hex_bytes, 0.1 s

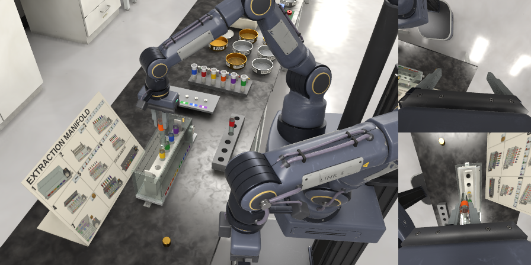R -114 825 850, 1 100 0, -94 1 33, 18. L 81 684 351, 0 100 0, -8 0 -100, 110. Base. Camera 1115, 0 71 70, 100 0 0

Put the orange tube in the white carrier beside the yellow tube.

830846883800800800FF0800800800800800800000800800800
